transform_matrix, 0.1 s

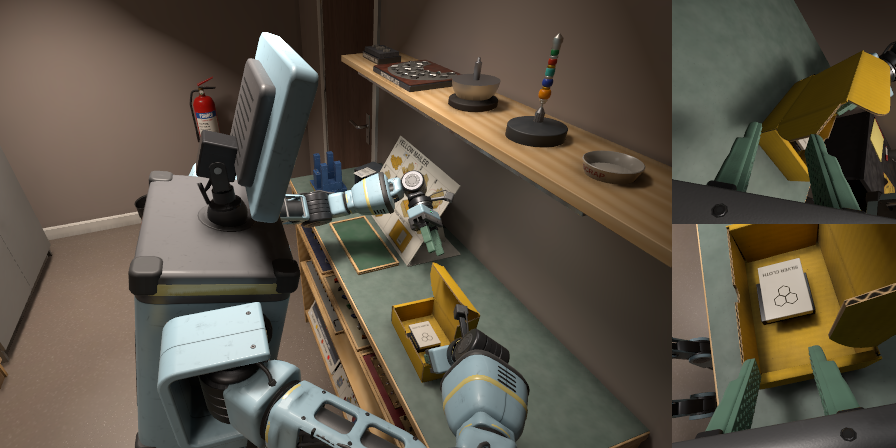R 448 -129 76, 2 63 -77, 100 -3 0, 44. L 569 145 152, -4 -85 -52, -72 -33 61, 40. Base. Camera 79 -664 848, 21 81 -55, 96 -27 -3
right matrix: 0.025 0.999 0.022 0.448 0.773 -0.033 0.633 -0.129 0.633 0.001 -0.774 0.076; gripper: 0.044
left matrix: 0.692 -0.720 -0.045 0.569 -0.400 -0.331 -0.855 0.145 0.601 0.609 -0.517 0.152; gripper: 0.040
base: 0.000 0.000 0.000

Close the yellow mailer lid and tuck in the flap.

right matrix: 0.033 0.999 0.013 0.447 0.785 -0.034 0.618 -0.130 0.618 -0.011 -0.786 0.061
left matrix: 0.510 -0.860 -0.029 0.588 -0.573 -0.315 -0.757 0.138 0.642 0.402 -0.653 0.137
